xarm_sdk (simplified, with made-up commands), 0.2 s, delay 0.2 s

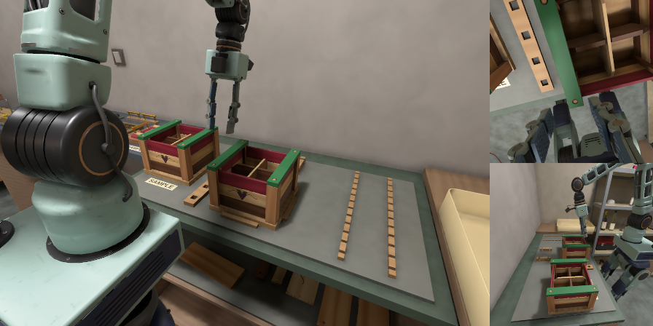R 410 1 267, -26 3 -97, 0 -100 -3, 50. Base. Camera -140 -348 496, 79 40 -48, 45 -90 -1
arm.set_servo_cartesian([409.6, 1.4, 266.7, -178.4, 14.9, 0.1])
arm.set_gripper_position(305)
base.move(0.0, 0.0, 0.0)

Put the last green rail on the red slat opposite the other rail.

arm.set_servo_cartesian([351.0, 1.7, 297.1, -178.4, 15.4, 0.1])
arm.set_gripper_position(429)
base.move(-0.1, -0.2, 0.0)
